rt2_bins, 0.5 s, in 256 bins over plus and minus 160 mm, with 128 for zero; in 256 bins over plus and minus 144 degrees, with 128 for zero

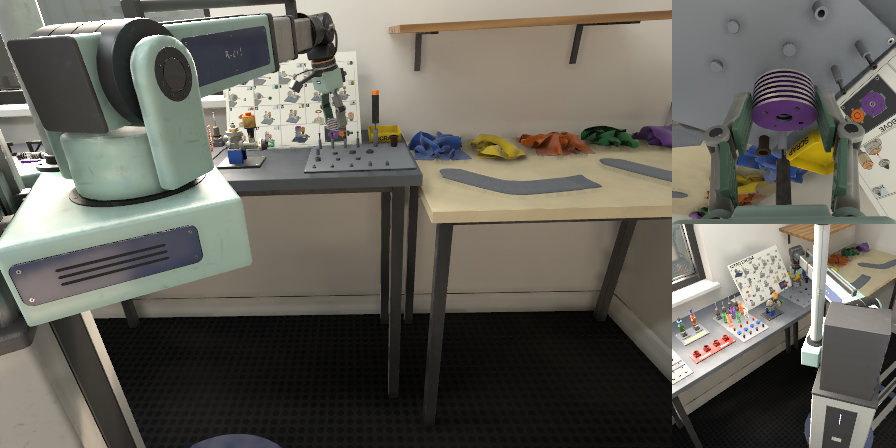R 547 431 954, 19 3 -98, -12 99 1, 51. Base. Camera 68 -543 1161, 39 81 -44, 89 -45 -5

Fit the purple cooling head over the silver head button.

0 43 160 176 126 125 114 145 128 128 128
